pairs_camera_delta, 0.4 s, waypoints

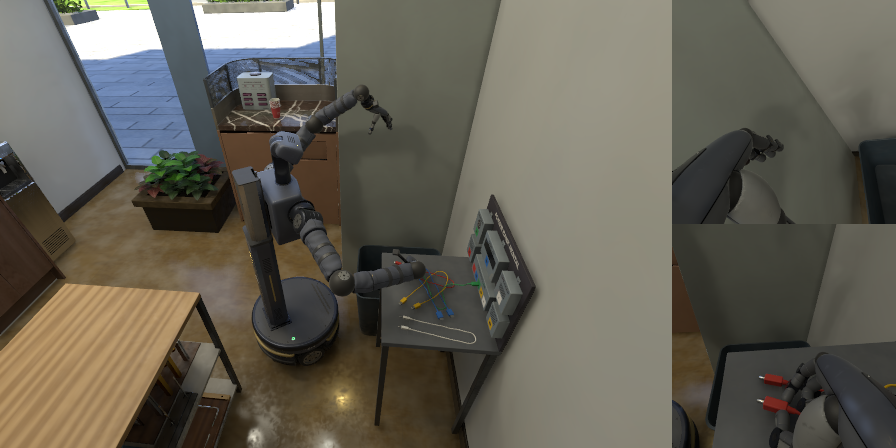R 289 207 1519, -37 49 79, 57 -55 61, 1, tips 18 34 106, 18 56 109, 6 44 68, -10 40 61, -21 40 55. L 224 -475 1681, 3 78 63, -90 29 -32, 96, tips 15 12 123, 21 -106 124, 4 -106 125, -13 -107 122, -28 -104 102. Base. Camera 1142, -3 -78 -63

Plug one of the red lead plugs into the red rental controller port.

R: position x=+27 y=-20 z=-28 rotation rx=+10.8 ry=+23.9 rz=+16.0 grip=-1 thumb thumb_x=+0 thumb_y=+5 thumb_z=-3 index index_x=+1 index_y=-7 index_z=-4 middle middle_x=+0 middle_y=+0 middle_z=-5 ring ring_x=+0 ring_y=+1 ring_z=-4 little little_x=+0 little_y=+1 little_z=-3 | L: position x=+0 y=+0 z=+0 | base forward=+0 left=+0 turn_left=+0.0
